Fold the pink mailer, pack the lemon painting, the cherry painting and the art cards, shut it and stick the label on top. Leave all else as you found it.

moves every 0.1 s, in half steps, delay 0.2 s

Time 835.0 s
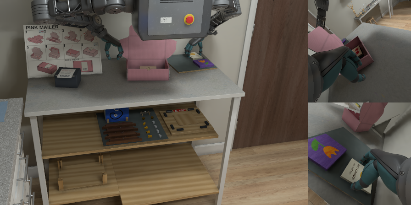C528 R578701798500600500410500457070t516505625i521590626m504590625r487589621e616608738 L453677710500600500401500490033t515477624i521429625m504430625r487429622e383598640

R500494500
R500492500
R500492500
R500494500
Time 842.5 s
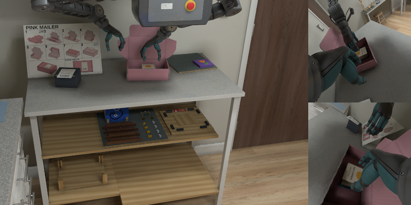C528 R507679719506600497401506515065t515506625i521587626m504586625r487586622e615604733 L455664710495600496405494468053t515487624i521419625m504419625r487418622e383583640

R542490486499542498500t500501500i500498500m500499500 L507510500498460501500t500501500
R545490487500542500500t500508500i500495500m500498500 L504510499500460500500
R550492490502540503500t500501500i500499500m500499500 L504510499500460497500
R552492496504540505500t500508500i500494500m500496500 L502510499502462493500
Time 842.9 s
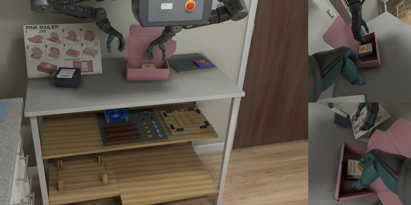C528 R516677716505600493410508542057t515510625i521582625m504583625r487583622e624607725 L456666710495600493418492443055t515488624i521418625m504418625r487418622e383584638

R554494500505540506500t500499500i500501500m500499500 L499510498504462492500
R555494504506538511500m500501500 L493510500507462492500
R558494504507538512500m500502500e554480455 L483506507510462490500
R558494507510538513500 L478500511510464487500
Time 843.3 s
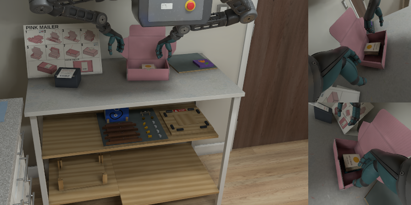C528 R526675716499600495424502565053t515513625i521581625m504581625r487583622e635607716 L456668710501600495436497423055t515488624i521418625m504418625r487418622e383583634

R555494507511536514500 L474496512512464486500
R555496504512534516500 L474496512512466486500
R557496503513534518500 L477494512514466485500
R554494502514534519500 L476494515515468484500
